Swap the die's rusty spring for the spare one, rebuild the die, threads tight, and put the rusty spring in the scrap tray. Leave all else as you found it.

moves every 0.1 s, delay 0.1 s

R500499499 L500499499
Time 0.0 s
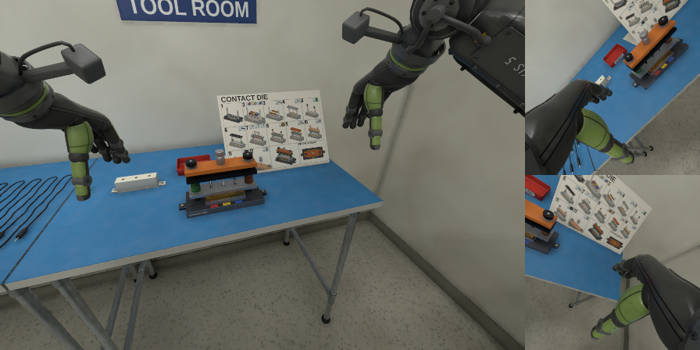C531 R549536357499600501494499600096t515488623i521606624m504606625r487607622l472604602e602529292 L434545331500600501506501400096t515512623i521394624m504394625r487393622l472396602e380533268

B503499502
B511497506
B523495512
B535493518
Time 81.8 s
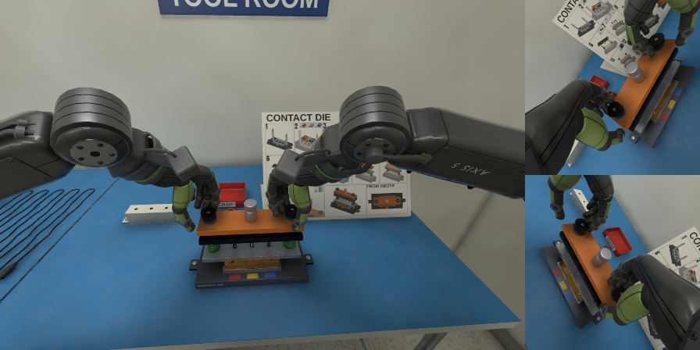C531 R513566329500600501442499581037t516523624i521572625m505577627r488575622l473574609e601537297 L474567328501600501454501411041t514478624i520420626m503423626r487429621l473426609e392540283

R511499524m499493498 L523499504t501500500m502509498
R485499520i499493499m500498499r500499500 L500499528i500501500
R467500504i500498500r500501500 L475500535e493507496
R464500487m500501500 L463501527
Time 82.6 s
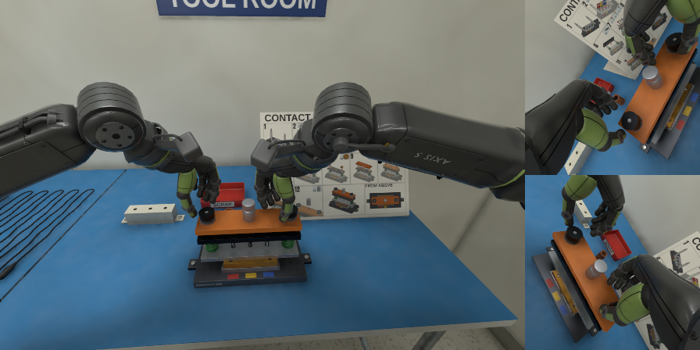C531 R506567335500600500443500582034t516522624i521571625m504572625r487572622l473574609e594536301 L471567338501600500453500412034t515478624i521429625m504429625r487429621l473426609e393541286

Lt501500500
hold
R500498498 L500498498
R501498498 L501499498
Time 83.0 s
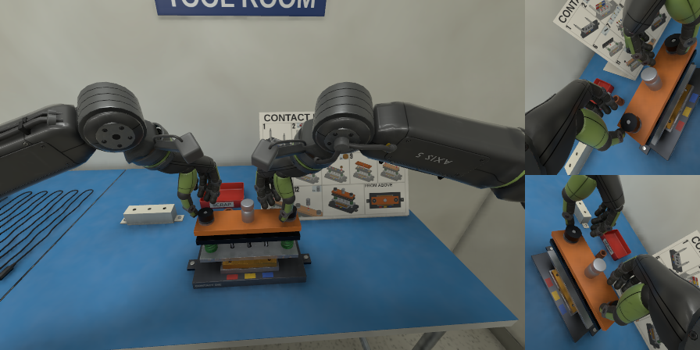C531 R506567335500600500443500582034t515523624i521571625m504572625r487572622l473574609e594536301 L471567338500600500453500412034t515477624i521429625m504428625r487429621l473426609e392541286

hold
L501499499
hold
hold
R500499480 L491499486
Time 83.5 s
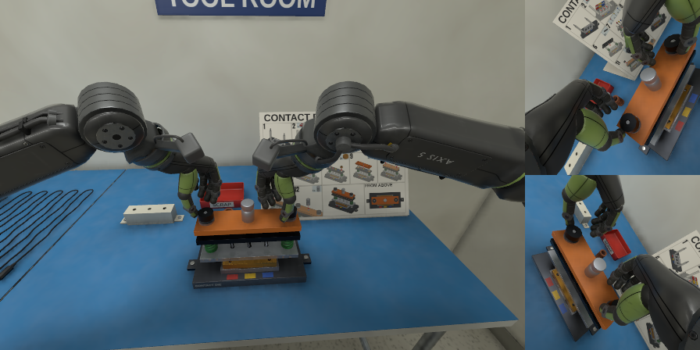C531 R506566334500600500443500582034t515523624i521571625m504572625r487572622l473574609e594536301 L471567338500600500453500412034t515477624i521429625m504428625r487429621l473426609e392541286

R502499465 L486499474
R514498479 L502498470
R528499505 L525498474
R537501522r500494499 L540499477
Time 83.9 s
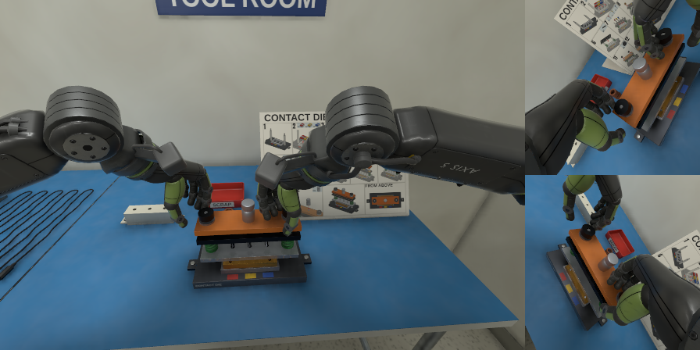C531 R508566326500600501442499582034t515522624i521571625m504572625r488578623l473574609e598535299 L469567330500600501454501411037t515477624i520423626m504428625r487429621l473426609e389541282

R536501525m500498500r500489498e518508488 L542499481i501514499m500502500
R515499524m499491499r500496499 L526499502i501508499m501511498e517495513
R489499522i498492499m500497500r500499500 L503499526i500501500e508502507
R467500506r500501501 L476500535m500501500e493508497
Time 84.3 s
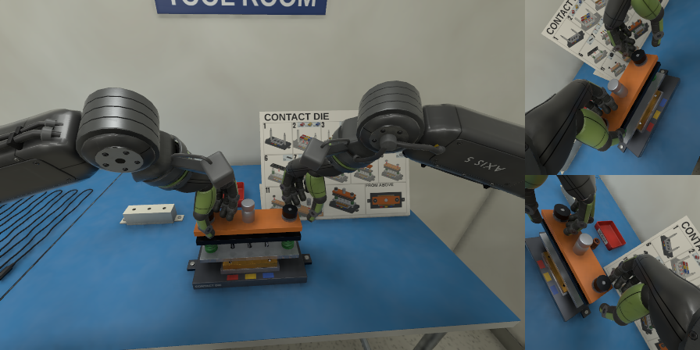C531 R518566336499600500442499582035t515522624i522573626m504572625r488570621l473574609e603538295 L481566326500600500453500412034t515477624i521430625m504428625r487427621l473426609e396537289

R462501485i499500500m500501500 L461502527
R474499465i500501500r500501500 L463500502t496499500
R491499460t506508500 L473499484t490492499
R514499481t501502500 L502499473t496495499
